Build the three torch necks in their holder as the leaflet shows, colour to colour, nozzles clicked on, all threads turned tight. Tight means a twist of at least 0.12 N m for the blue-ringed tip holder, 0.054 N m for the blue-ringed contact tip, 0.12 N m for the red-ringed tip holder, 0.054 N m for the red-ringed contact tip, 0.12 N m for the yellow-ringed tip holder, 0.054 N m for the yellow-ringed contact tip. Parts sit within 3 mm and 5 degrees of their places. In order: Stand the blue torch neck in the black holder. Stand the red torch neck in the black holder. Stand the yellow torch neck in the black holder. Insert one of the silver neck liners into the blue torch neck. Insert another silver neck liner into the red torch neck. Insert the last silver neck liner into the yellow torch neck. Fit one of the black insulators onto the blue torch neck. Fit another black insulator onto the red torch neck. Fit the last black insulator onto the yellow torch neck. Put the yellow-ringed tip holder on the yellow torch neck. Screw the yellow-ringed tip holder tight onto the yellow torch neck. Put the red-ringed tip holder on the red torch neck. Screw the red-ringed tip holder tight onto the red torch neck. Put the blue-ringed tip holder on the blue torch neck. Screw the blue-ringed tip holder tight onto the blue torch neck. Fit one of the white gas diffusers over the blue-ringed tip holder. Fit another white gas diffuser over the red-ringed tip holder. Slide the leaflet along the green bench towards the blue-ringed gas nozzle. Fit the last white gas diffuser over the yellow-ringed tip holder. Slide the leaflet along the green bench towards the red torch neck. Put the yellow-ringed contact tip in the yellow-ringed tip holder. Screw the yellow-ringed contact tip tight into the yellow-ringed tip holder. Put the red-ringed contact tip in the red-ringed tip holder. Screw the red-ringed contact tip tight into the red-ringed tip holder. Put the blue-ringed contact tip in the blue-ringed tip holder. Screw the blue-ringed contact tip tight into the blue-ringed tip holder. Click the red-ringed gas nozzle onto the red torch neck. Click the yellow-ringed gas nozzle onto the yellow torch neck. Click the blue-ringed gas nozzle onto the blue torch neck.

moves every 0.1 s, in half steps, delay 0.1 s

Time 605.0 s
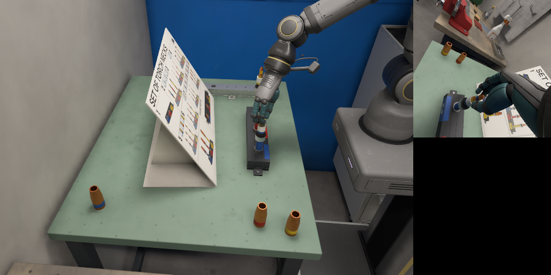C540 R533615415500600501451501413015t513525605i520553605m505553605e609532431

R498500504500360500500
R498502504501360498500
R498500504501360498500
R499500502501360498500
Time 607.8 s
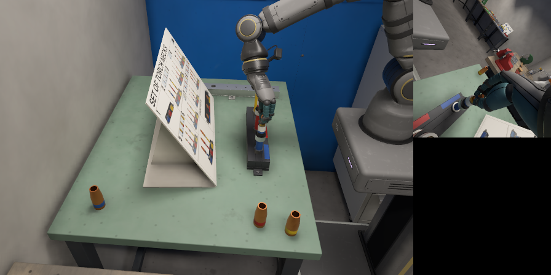C540 R533616415500600500492500400001t513532604i520547605m505546605e599535434

R502500501499640502500
R502498501500640500500
R502498501500640500500
R502498501499626502500
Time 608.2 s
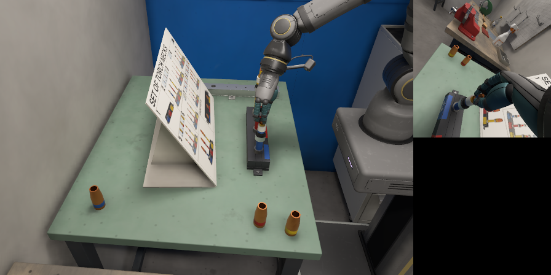C540 R533616415501600501430501429001t513533604i520547605m505545605e617530430

R500498500499608502500
R500498500499592502500
R498498499499584502500
R496498498501582503500
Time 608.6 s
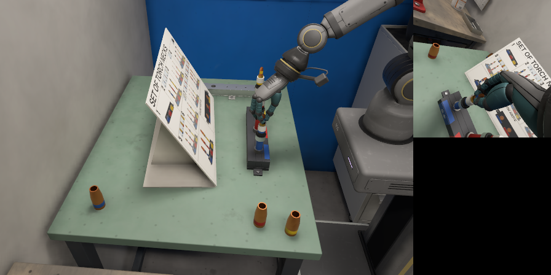C540 R534616415501600500401501485001t513533604i520547605m505545605e626530427

R497498496499584502500e517508432
R496498498499588502500t500508497m500496498
R498498499499600502500t500507498
R497498501500614500500e492536377
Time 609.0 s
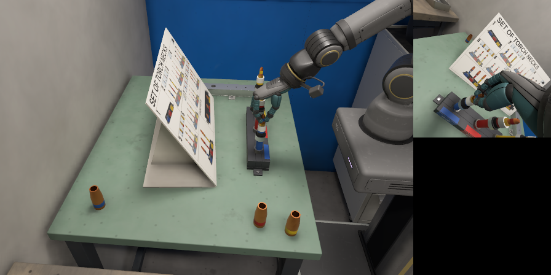C540 R533615415500600499406500535001t513532604i520547605m505545605e628531414

R497500501500628500500t500509497
R498502499500636500500t501511496m500495498
R498504499500638500500i499494498
R498504499500640500500
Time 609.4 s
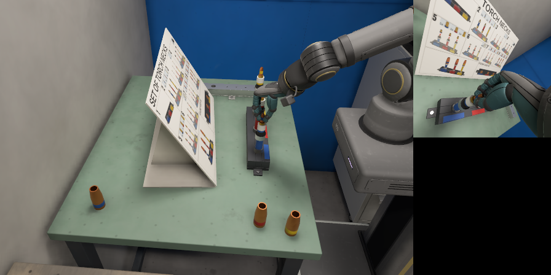C540 R533615415499600500457500590001t512533604i520547605m505546606e623541392

R497504501500640500500
R499502502498640499500
R499502502498638499500e383572477
R499500502498634499500
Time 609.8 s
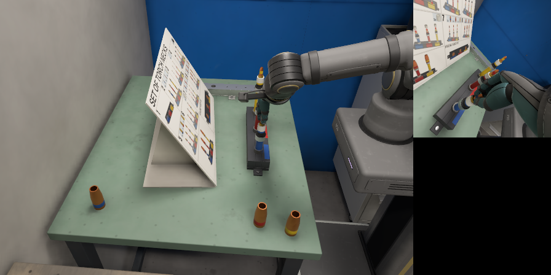C540 R533616415499600500535500594001t512533604i520547605m505546606e606555381

R498500504498598499500
R499500502498556499500
hold
hold
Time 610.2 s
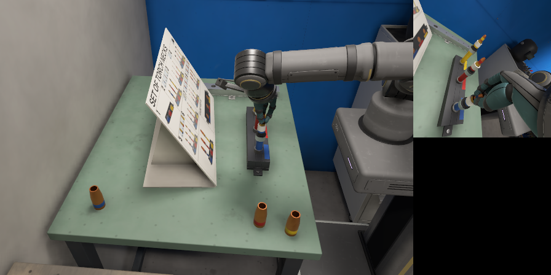C540 R533616415500600500565500576000t512533604i520547605m505545606e595560383

hold
R499498502499454502500t501508498i498495498m500496498
R499498502499410502500t500503499i499498499m500498499e576458494
R502498501500372500500t500499500i500501500m500501500
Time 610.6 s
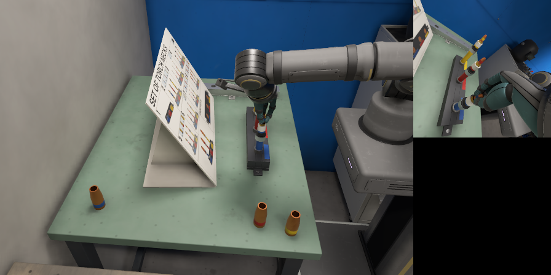C540 R533616415500600500550500587001t513533605i520547605m505545605e599558382

R502498501500360500500m500502500
R501498503500358500500t499499500i500502500m500503500
R501496503500356500500t499498500i500502500m500504501e605414571
R501496503500356500500t500495500i500505500m500507501
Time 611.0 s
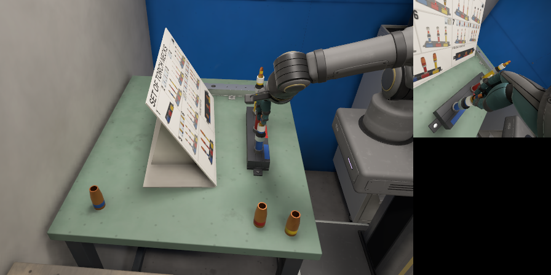C540 R533615415500600500465500594007t512530605i520550605m505549606e617546386

R501498503500356500500t500495500i500505500m500506500
R502500501500360500500i500503500
R502504501500366500500
R502506501500380500500e513462623
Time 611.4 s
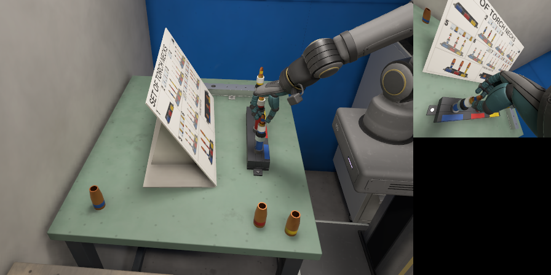C540 R533615415500600500408500540016t512526605i520554605m505554605e628533408

R501508503500394500500m501500500
R500504504500406500500
R499504506502412501500
R499502506502416501500
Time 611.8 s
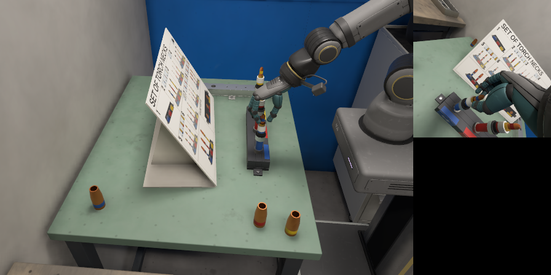C540 R534616415500600500401500486016t512525605i520554605m506554605e627530424

R497502505502418501500
R496498503500410500500
R496498503500392500500
R496498503499376502500
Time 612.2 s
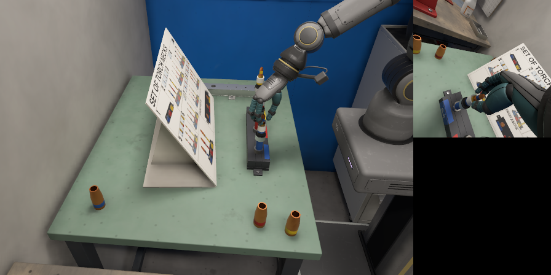C540 R534616415501600501417501445016t512525605i520554605m506554605e621530429

R496498503499364502500
R496498503499360502500
R496498503500360500500e389534524
R498500504498360499500
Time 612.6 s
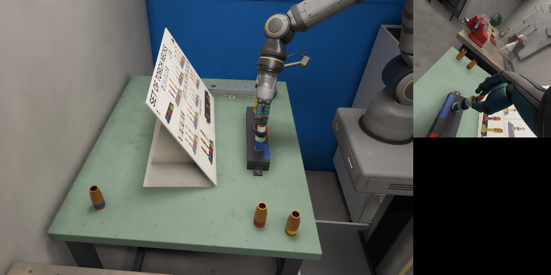C540 R533615415499600501480501402016t512525605i520554605m506554605e605533432

R498500504499360497500
R498500504499360497500
R499500502501360498500
R497500501500378500500
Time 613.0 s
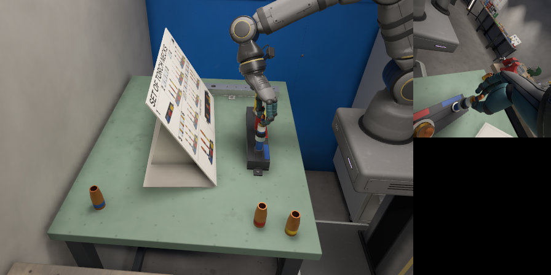C540 R533616415500600500564500423016t512525605i520554605m506554605e588541434

R499500502500418500500
hold
hold
hold
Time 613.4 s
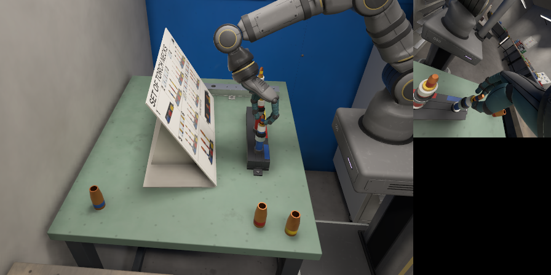C540 R533616415500600500582500443016t512525605i520554605m506554605e583545433

hold
Rt500505500i500495500m500495500
R500498500t500506500
Ri500494500m500494500
Rt500506500i499494500m500494500
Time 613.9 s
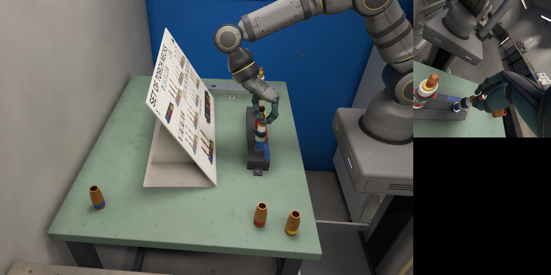C540 R533615415500600500582500442006t512530605i520548606m506549606e583545433

Rt500504500i499494500m500494500
Rt500500499i500494499m500500499
Rt501506498i500498499m499497498
Rt501511496i499498498m499496497
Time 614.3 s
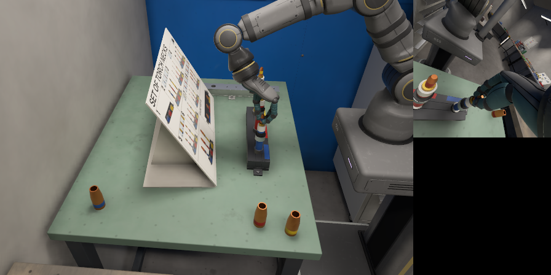C540 R533615415500600500582500442003t512531605i521545605m505547606e584545433

hold
Rm500495498
R500500500500516500500i499497499
R500500500500558500500t501508498
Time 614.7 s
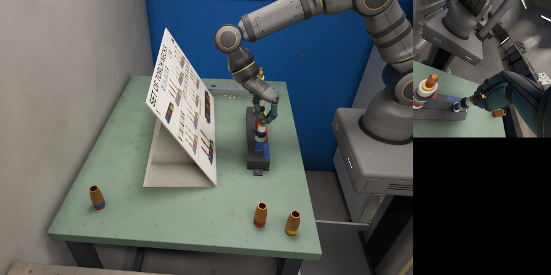C540 R533616415500600500579500439002t513532604i520546605m506547606e584545433

R501500503500600500500
R503498504500628500500
R503498504500636500500t501509497i499496499
R501500503500640500500t501510496m499494497
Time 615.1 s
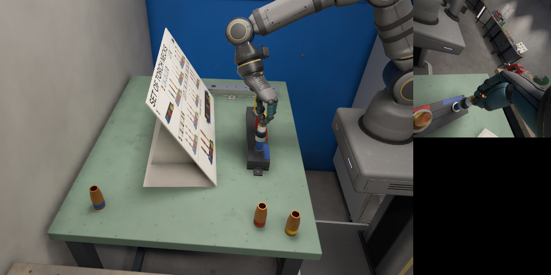C540 R533616415500600501522501403002t512532605i520546605m506548606e593538435

R501500503497640501500t501511496i499495498m499493497
R501500503497640501500
R502500501499640502500
R502500501500640500500
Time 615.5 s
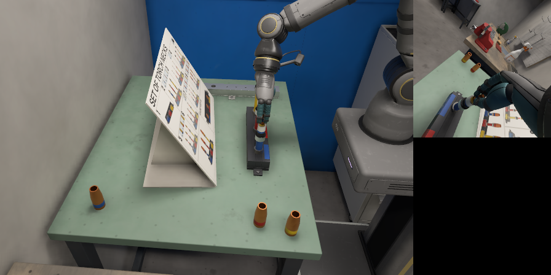C540 R533616415500600500445500416001t512532604i520545605m505547606e610532432

R502498501500634500500
R502498501500616500500
R500498500499598502500
R498500499501586503500
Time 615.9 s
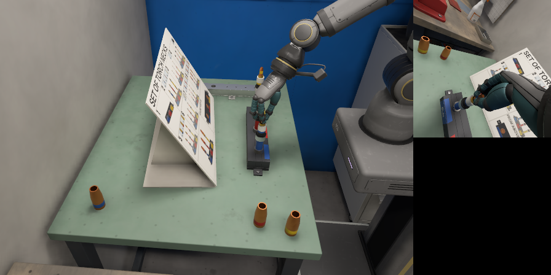C540 R534616415501600500408501462001t512532604i520545605m505547606e624530428

R498498499501582503500
R496498498499582502500
R496498498499582502500
R496498498499592502500e506514414
